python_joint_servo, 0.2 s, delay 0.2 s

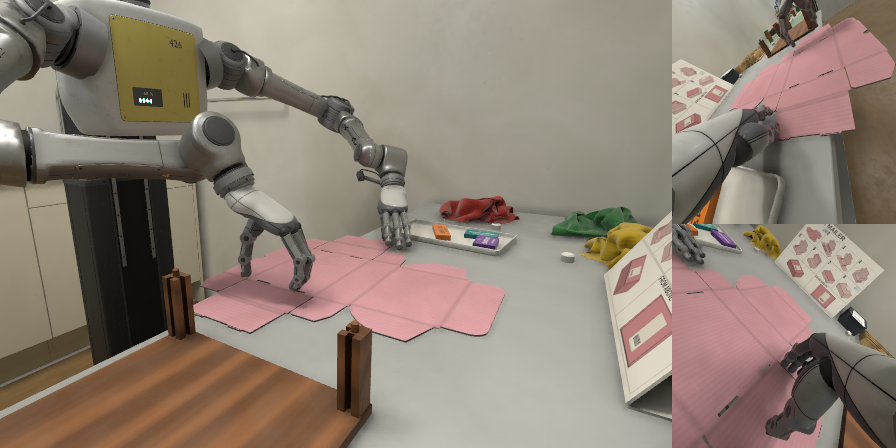R joints 41 49 -67 118 26 -70 65, 580 -149 804, -7 -2 -100, 96 25 -8, 77, tips 11 4 134, 25 97 135, 7 98 135, -11 99 131. L joints 39 64 -63 102 81 -34 -21, 595 286 752, 1 -3 -100, -52 85 -3, 39, tips 30 -104 101, 29 -155 104, 5 -165 111, -19 -156 105. Torso joints 721. Base. Camera 980 -608 1037, -50 83 -24, 85 52 1
right.servo_j([0.713, 0.856, -1.161, 2.057, 0.457, -1.218, 1.135])
right.gripper.move(0.077)
right.move_thumb(0.011, 0.004, 0.134)
right.move_index(0.025, 0.097, 0.135)
right.move_middle(0.007, 0.098, 0.135)
right.move_ring(-0.011, 0.099, 0.131)
left.servo_j([0.672, 1.113, -1.095, 1.783, 1.405, -0.600, -0.362])
left.gripper.move(0.039)
left.move_thumb(0.030, -0.104, 0.101)
left.move_index(0.029, -0.155, 0.104)
left.move_middle(0.005, -0.165, 0.111)
left.move_ring(-0.019, -0.156, 0.105)
torso.move(0.721)
base.move(0.000, 0.000, 0.000)

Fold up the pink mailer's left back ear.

right.servo_j([0.723, 0.658, -1.239, 2.051, 0.272, -1.345, 1.251])
right.move_index(0.025, 0.097, 0.136)
right.move_middle(0.007, 0.098, 0.136)
right.move_ring(-0.011, 0.098, 0.131)
left.servo_j([0.732, 1.001, -0.987, 1.468, 1.877, -0.819, -1.034])
left.move_middle(0.005, -0.165, 0.110)
left.move_ring(-0.019, -0.157, 0.105)
